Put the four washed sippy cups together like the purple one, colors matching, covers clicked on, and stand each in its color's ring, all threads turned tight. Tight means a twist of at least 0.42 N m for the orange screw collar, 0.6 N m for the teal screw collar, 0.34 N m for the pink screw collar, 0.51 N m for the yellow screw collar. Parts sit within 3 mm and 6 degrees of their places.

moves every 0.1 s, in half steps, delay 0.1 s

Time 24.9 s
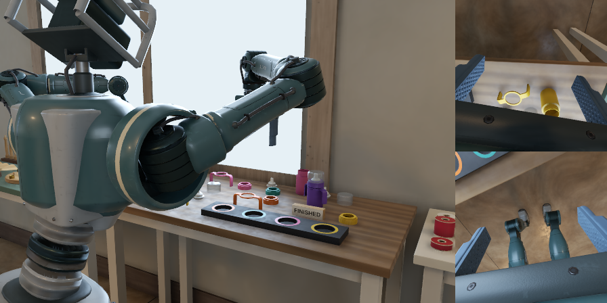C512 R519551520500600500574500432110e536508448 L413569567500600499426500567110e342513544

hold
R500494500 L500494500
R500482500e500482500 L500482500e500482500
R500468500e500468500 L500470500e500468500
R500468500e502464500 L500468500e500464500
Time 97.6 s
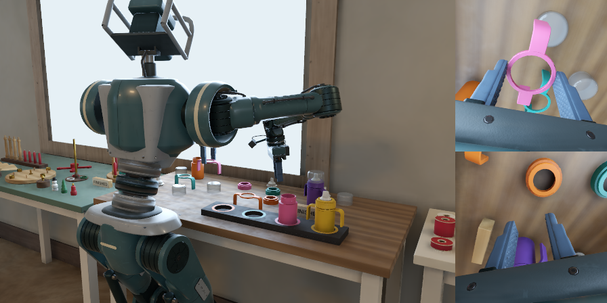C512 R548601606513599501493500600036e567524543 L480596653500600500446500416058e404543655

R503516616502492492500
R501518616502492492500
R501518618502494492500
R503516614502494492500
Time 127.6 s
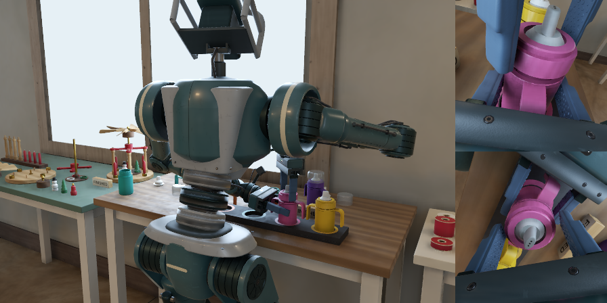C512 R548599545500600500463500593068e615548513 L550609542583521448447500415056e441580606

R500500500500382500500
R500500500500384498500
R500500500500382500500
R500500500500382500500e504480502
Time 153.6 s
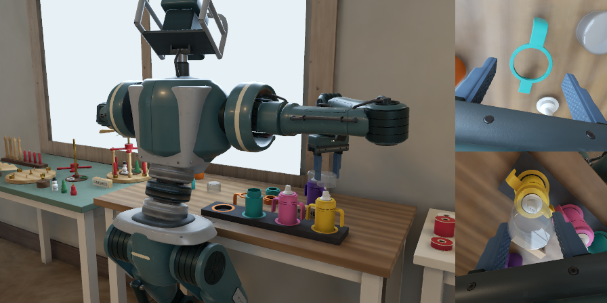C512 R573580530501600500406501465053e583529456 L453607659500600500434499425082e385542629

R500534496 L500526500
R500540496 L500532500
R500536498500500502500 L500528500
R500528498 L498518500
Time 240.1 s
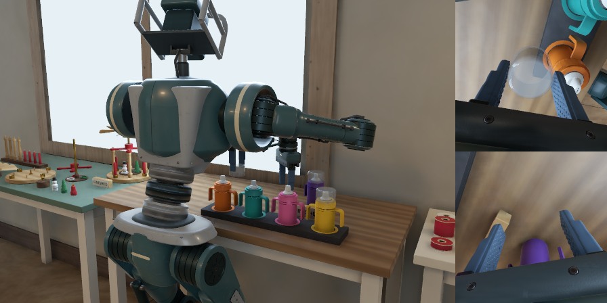C512 R554604588500600500479500598070e592546524 L510585583500600500448500415053e454541632

L544468398e594460452
L542480402e588476443
L531504425
R500500500 L520522455
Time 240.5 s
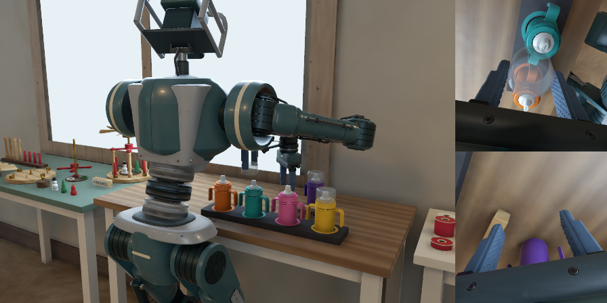C512 R554605588500600500479500598070e592546525 L519581563500600500448500415053e473535621

L509518478
hold
hold
L500500502
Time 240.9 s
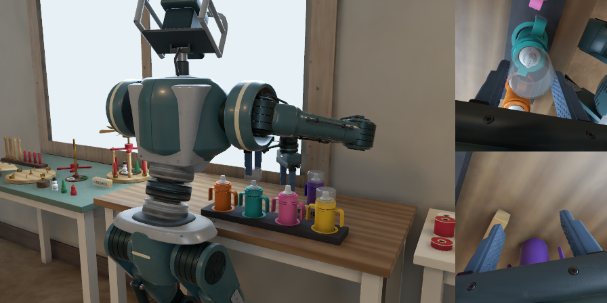C512 R554604589500600500479500598070e592546524 L520583560500600500448500415053e475536620

hold
hold
L500522502
L500542502
L500538502
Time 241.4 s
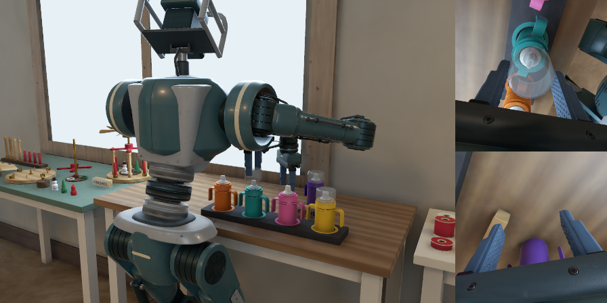C512 R554604589500600500479500598070e592546524 L520587560500600500448500415053e474539620

L500524500
L500518500
L500516500
L500524500
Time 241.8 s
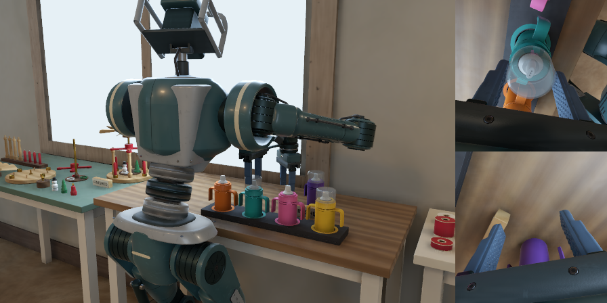C512 R554604589500600500479500598070e592546524 L520591560501600500448501415056e474540620

L500532500
L500530500
hold
L496512500
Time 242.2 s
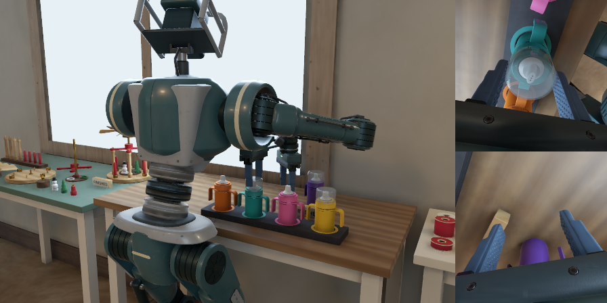C512 R554604588500600500479500598070e592546524 L521593560501600500448500415057e474541620

L496506500
L496504500
hold
hold
hold
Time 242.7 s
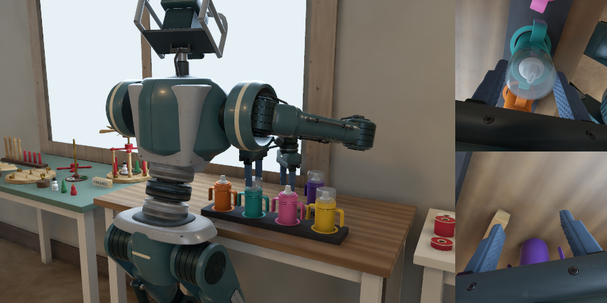C512 R554604589500600500479500598070e592546524 L520593560501600500448500415057e474541620

L500500500500500500500
hold
hold
hold
L500500500500500500513
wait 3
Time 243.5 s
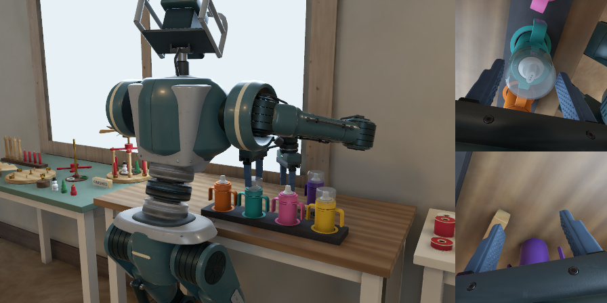C512 R554604589500600500479500598070e592546524 L520593560501600500448500415070e474541620

L500498500
L498482502500500502500
L496462506500500502512
L482462539
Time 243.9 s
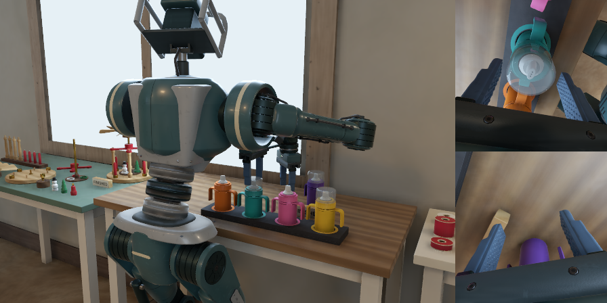C512 R554604589500600500479500598070e592546524 L520589561500600499448500415074e474539620

L467478585
L458496610
L455510616
L457518616
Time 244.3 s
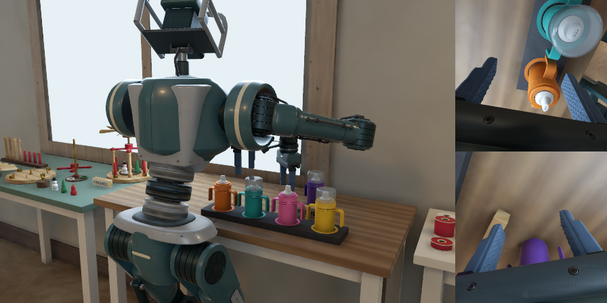C512 R554604589500600500479500598070e592546524 L512587583500600499448500415082e455537632

R498500500 L455520616
R482502507 L455520618502500502500
R457504516500500500512 L455520618
R427506527 L455520616
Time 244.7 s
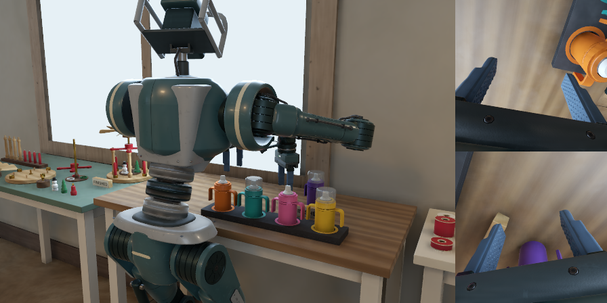C512 R550605590500600500479500598070e590547528 L502591608500600499448499415082e433539639

R400506536 L455518616
R388506542 L455518618
R384508543 L455518618
R382510543 L455518618
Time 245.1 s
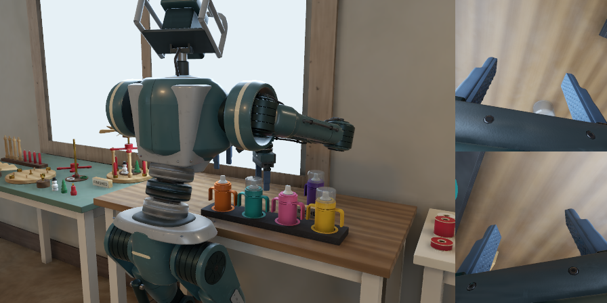C512 R526606600500600500479500598082e579551547 L492596634500600499448499415082e417539639

R382508543 L455518616502500500500
R382508543 L455520616
R384508543 L455520614
R384508543 L455518616
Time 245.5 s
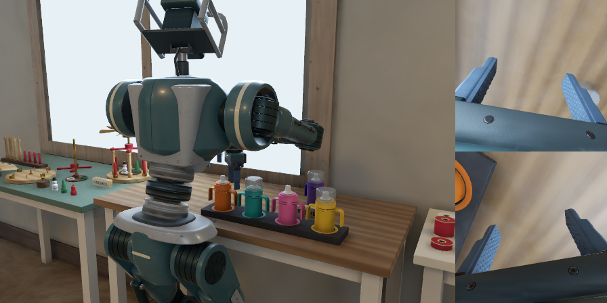C512 R500608610500600500479501598082e559553564 L482600660500600499448499414082e411540638

R390506542 L457518616
R409506534 L457520616
R433504525 L460524610
R463502515 L468532589
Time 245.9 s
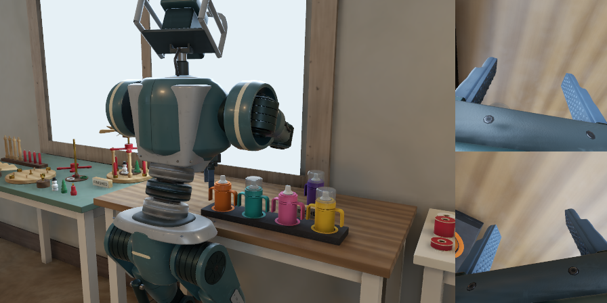C512 R480610617501600500479501598082e539553572 L473605686500600499448499414082e415541639

L480540559
L491528530
L500510510
hold
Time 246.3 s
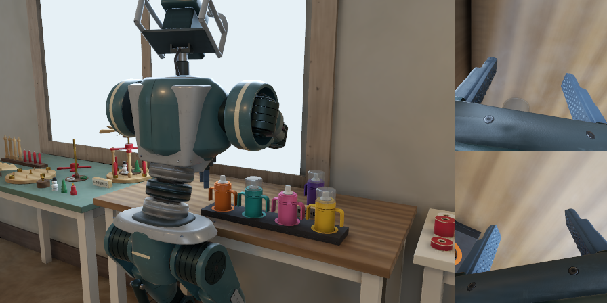C512 R479610618500600500479500598082e538553573 L470610694500600499448499414082e421543639

R500500500
hold
L500500500
B500501500
B500505500
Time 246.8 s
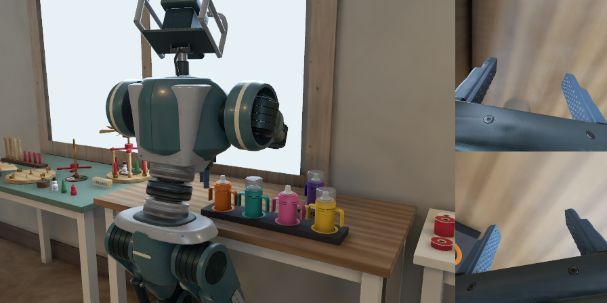C512 R479610618500600500479500598082e538553573 L470610694500600499448499415082e421543639

B500512500
B500520500
B500526500
B500530500
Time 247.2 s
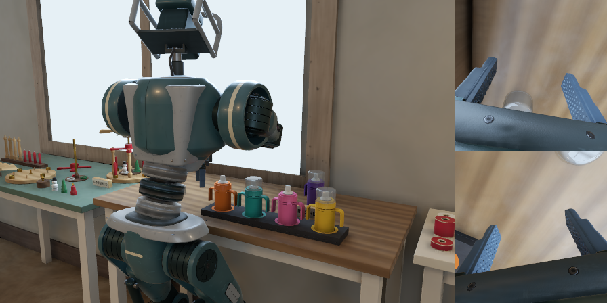C512 R472610622500600500479500598082e531553577 L463610698500600499448499415082e414543643

B500531500
B499532500
B499531500
B500529500
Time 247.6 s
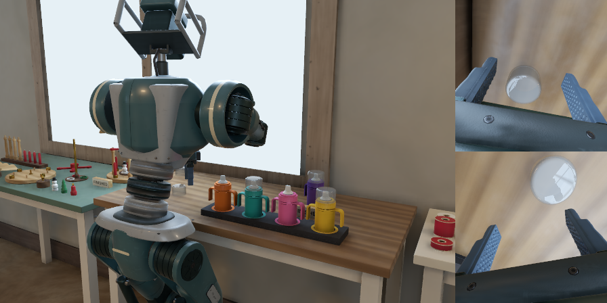C512 R460610630500600500479500598082e519553584 L451610705500600499448499415082e402543650

B500524500
B500518500
B500511500
hold
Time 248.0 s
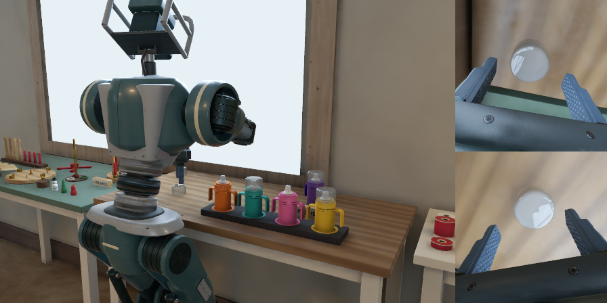C512 R453610634500600500479500598082e512553589 L444611710500600499448499414082e395543655

hold
hold
hold
hold
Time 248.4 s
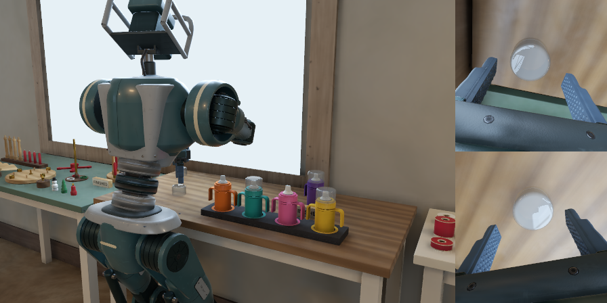C512 R453610634500600500479500598082e512553589 L444610710500600499448499415082e395543655

R498520502 L500518500
R496540504500502500500 L502538500
R496544504 L502546500
R498538502 L502540500502500500500
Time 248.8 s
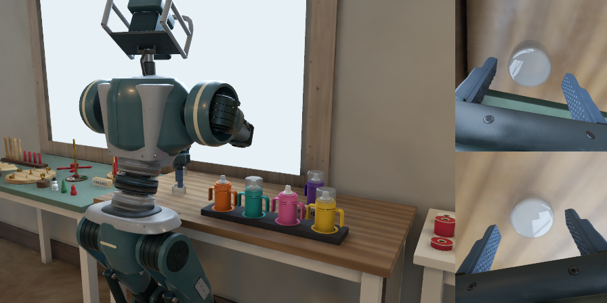C512 R452616635500600500480500598082e510556588 L444617710500600499448499414082e397546654

R500522500 L500524500
hold
hold
R500500500500500502467 L500500498500500500467
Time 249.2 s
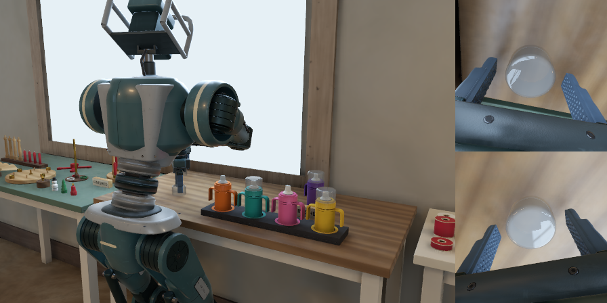C512 R452619635500600500480500598082e510558588 L444620710500600500448500414082e397548654

hold
R500500498500500500500 L500500500
hold
hold
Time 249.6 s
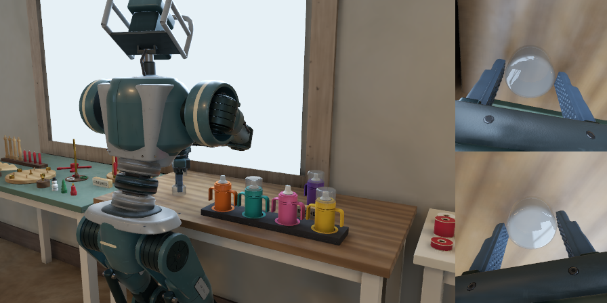C512 R452619634500600500480500598058e510558588 L444620710500600500448500414059e397548654

hold
hold
hold
R502474500500500500494 L502478492
R506444496 L509456476500500500494
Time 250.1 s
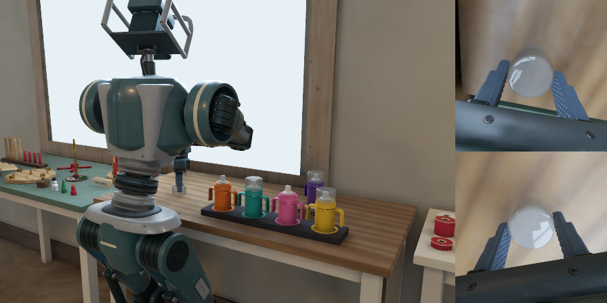C512 R452619634500600500480500598053e510558588 L444620710500600500448500414053e397548654

R521418481 L522448443
R537404465 L536454409
R556406448 L542462390
R571420435 L545468384
